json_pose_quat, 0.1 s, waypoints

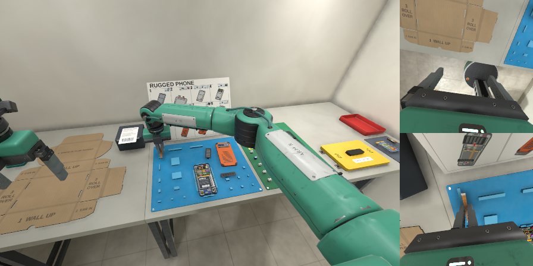R 690 62 27, 0 -1 -100, 0 -100 1, 7. L 432 325 236, 0 0 -100, 0 -100 0, 110. Base. Camera 140 -13 550, 77 -15 -63, -19 -98 0
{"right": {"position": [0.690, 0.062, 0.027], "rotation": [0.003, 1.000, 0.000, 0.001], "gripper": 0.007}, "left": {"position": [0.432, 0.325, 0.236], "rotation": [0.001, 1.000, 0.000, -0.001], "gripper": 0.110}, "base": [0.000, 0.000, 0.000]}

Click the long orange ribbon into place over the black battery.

{"right": {"position": [0.645, 0.019, 0.033], "rotation": [0.001, 1.000, -0.001, 0.004], "gripper": 0.005}, "left": {"position": [0.432, 0.324, 0.236], "rotation": [0.000, 1.000, 0.000, -0.001]}, "base": [0.001, 0.000, 0.000]}
